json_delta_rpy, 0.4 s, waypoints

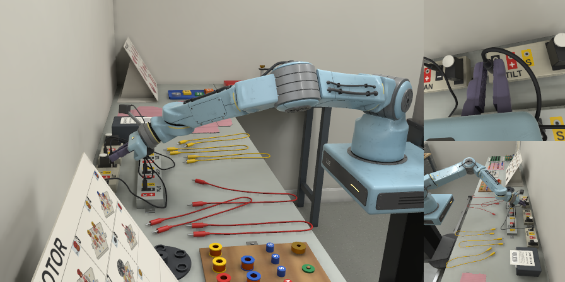R 808 26 99, 87 0 -50, 0 -100 0, 10. Base. Camera 711 1104 511, -14 -93 -33, -99 14 2

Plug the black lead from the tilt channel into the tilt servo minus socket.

{"arm": {"position": {"x": 3.7, "y": 1.7, "z": -22.0}, "rotation": {"roll": 0.1, "pitch": 0.0, "yaw": -0.2}, "grip": 0.00}, "base": {"forward": 0.0, "left": 0.1, "turn_left": 0.0}}
